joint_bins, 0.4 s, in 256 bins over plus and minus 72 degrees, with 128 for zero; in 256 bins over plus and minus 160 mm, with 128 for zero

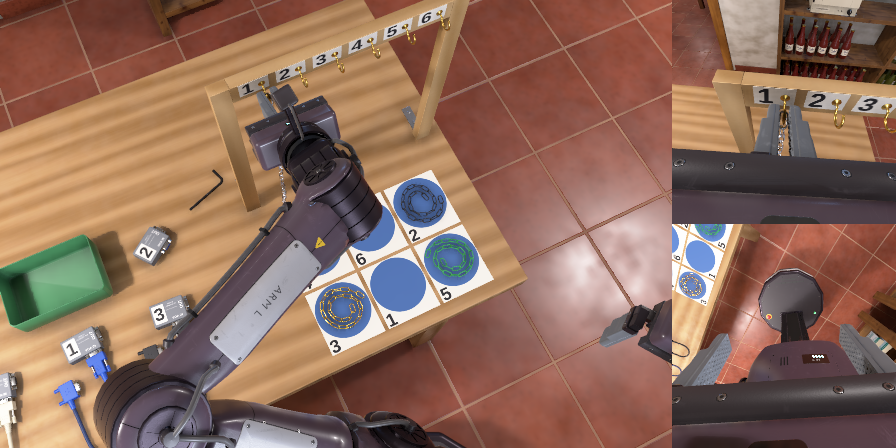R joints 156 8 -118 82 83 115 -38, 307 33 1366, 0 0 -100, 0 -100 0, 110. L joints 30 133 -19 121 -66 -20 -15, 409 606 1264, 49 74 -46, 83 -55 0, 9. Torso joints 740. Camera 43 288 2063, 30 17 -94, 51 -86 1

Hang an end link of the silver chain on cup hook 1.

128 128 128 128 128 128 128 255 129 128 119 138 136 103 133 17 128
